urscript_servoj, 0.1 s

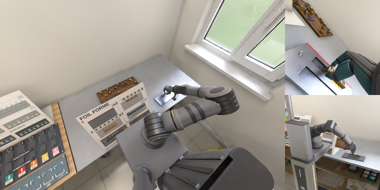R joints 114 60 43 111 21 21 -113, 283 -326 34, 13 1 -99, 99 8 13, 5, tips 12 27 105, 13 53 105, 6 37 57. Torso joints 588. Base. Head -34 58. Camera -5 118 766, 44 -30 -84, -57 -82 0
servoj([1.9935, 1.0525, 0.7580, 1.9375, 0.3711, 0.3670, -1.9724])
rq_move(239)
set_thumb([0.012, 0.027, 0.105])
set_index([0.013, 0.053, 0.105])
set_middle([0.006, 0.037, 0.057])
set_torso([0.588])
set_base([0.000, 0.000, 0.0000])
set_head([-0.6015, 1.0047])

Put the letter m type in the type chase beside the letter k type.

servoj([1.8731, 0.9843, 0.6870, 1.9224, 0.3665, 0.3495, -1.8824])
rq_move(255)
set_thumb([0.013, 0.033, 0.103])
set_index([0.014, 0.047, 0.104])
set_base([0.000, 0.000, -0.0001])
